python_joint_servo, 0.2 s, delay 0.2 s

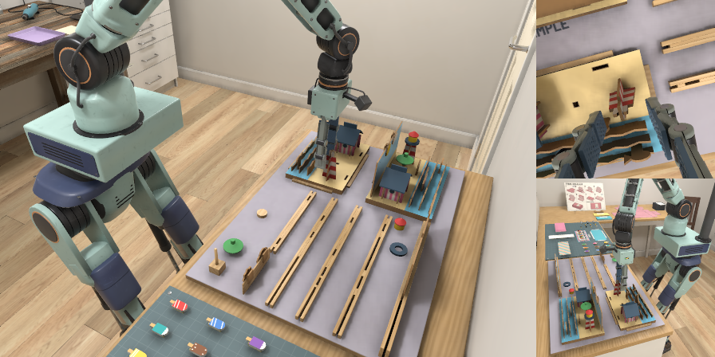R joints -7 41 33 104 -30 44 -125, 446 261 94, 0 1 -100, 1 -100 -1, 50. Torso joints 374. Base. Camera 718 -564 662, -37 71 -60, 88 47 1
arm.servo_j([-0.122, 0.708, 0.572, 1.814, -0.520, 0.772, -2.182])
arm.gripper.move(0.050)
torso.move(0.374)
base.move(0.000, 0.000, 0.000)

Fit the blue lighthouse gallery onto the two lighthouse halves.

arm.servo_j([-0.110, 0.668, 0.588, 1.808, -0.486, 0.811, -2.209])
